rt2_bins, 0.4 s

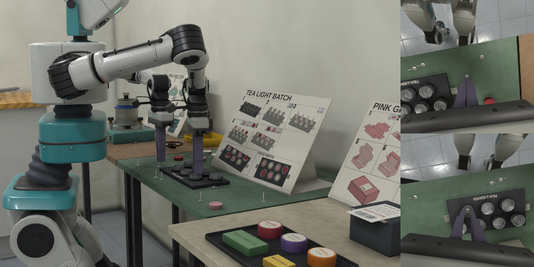R 409 -58 843, 0 0 -100, 0 100 0, 17. L 318 181 830, 0 0 -100, -26 97 0, 0. Base. Camera 146 -1644 1242, 17 97 -18, 99 -17 -1

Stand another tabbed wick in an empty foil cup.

0 136 116 148 128 128 128 220 139 119 151 128 128 128 255 128 128 128
